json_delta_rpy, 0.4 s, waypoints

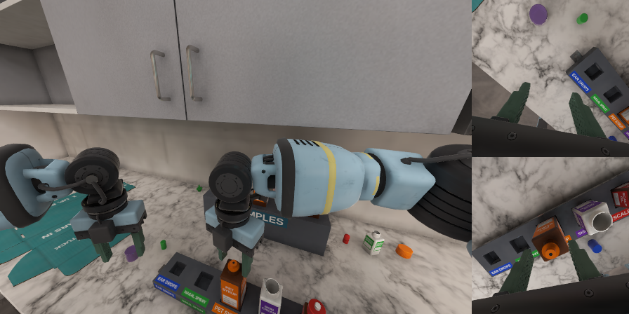R 444 4 140, 0 -1 -100, -58 -82 1, 52. L 462 256 143, 1 0 -100, 20 -98 0, 59. Base. Camera 199 0 471, 94 0 -34, 0 -100 0

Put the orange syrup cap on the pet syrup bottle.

{"right": {"position": {"x": 42.0, "y": -144.8, "z": -13.0}, "rotation": {"roll": 0.0, "pitch": -0.1, "yaw": 23.3}}, "left": {"position": {"x": 0.1, "y": -0.2, "z": -0.1}}}
